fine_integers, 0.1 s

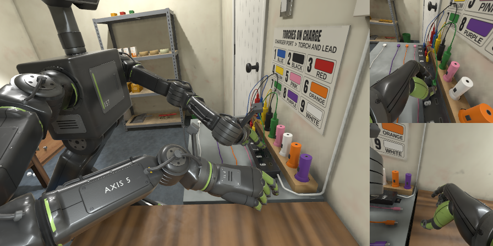R 532 -255 888, 39 34 -86, 91 -25 32, 48, tips 15 4 124, 15 90 125, 6 43 74, -10 40 66, -21 39 59. L 608 -6 855, 69 11 -71, 15 -99 -1, 3, tips 13 -35 123, 16 -61 125, 7 -45 63, -10 -43 56, -22 -41 51. Base. Camera 446 -584 1241, -16 88 -44, 99 12 -11
53179,-25543,88807,-23266,-19110,-8403,4827,1522,350,12427,1488,9027,12544,646,4328,7400,-1001,4004,6602,-2108,3908,5939,60781,-560,85547,-28442,-2069,-11613,304,1337,-3502,12313,1558,-6108,12502,678,-4503,6298,-1021,-4272,5621,-2201,-4144,5108,0,0,0

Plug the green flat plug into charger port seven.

53231,-25529,88789,-23264,-19108,-8398,4860,1585,360,12417,1485,9047,12525,646,4352,7358,-1006,4014,6604,-2078,3898,5939,60824,-638,84871,-28532,-2066,-11523,0,1467,-5502,11512,1930,-4027,11676,674,-4510,6298,-1069,-4331,5638,-2152,-4147,5168,2,1,-3
